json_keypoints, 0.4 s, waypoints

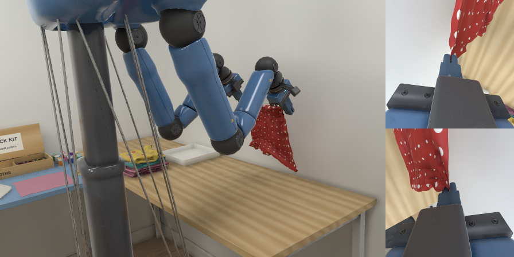R 599 4 1135, 61 21 -76, 75 18 64, 3. L 558 255 1155, 62 10 -78, -78 -2 -62, 2. Base. Camera -304 -1041 1368, 42 88 -20, 89 -44 -7
{"right": {"points": [526.2, -21.1, 1226.3, 591.0, 1.9, 1127.2, 607.8, 5.9, 1141.8]}, "left": {"points": [483.4, 242.9, 1248.4, 549.0, 254.4, 1148.0, 566.1, 254.8, 1161.6]}, "base": [0.0, 0.0, 0.000]}

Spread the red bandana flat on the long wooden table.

{"right": {"points": [527.8, -14.1, 1244.3, 590.2, -3.2, 1141.5, 610.0, 0.2, 1157.1]}, "left": {"points": [485.9, 237.4, 1244.2, 549.8, 248.7, 1142.7, 566.9, 251.6, 1156.1]}, "base": [0.0, 0.1, 0.000]}
